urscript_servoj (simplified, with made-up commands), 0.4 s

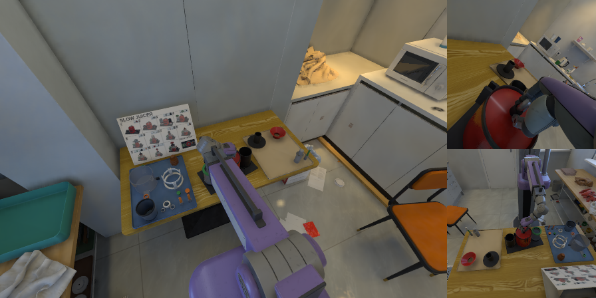R joints -3 77 55 -47 -74 94, 617 -103 888, 4 -14 -99, 21 -97 14, 15, tips 16 32 122, 24 64 123, 6 60 123, -8 29 64, -17 31 57. Torso joints 694. Base. Head -20 49. Camera 29 144 1672, 62 -23 -75, -35 -94 0
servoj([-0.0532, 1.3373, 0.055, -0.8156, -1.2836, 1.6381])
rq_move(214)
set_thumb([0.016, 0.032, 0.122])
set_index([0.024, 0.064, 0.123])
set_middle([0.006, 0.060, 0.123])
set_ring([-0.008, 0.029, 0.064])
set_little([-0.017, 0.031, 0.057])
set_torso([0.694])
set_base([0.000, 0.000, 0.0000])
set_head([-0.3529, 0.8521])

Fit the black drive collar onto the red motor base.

servoj([-0.0519, 1.3341, 0.056, -0.8149, -1.2801, 1.6390])
rq_move(255)
set_thumb([0.018, 0.051, 0.114])
set_index([0.022, 0.051, 0.120])
set_middle([0.006, 0.052, 0.119])
set_ring([-0.008, 0.029, 0.063])
set_little([-0.016, 0.031, 0.058])
set_base([0.000, 0.000, -0.0002])
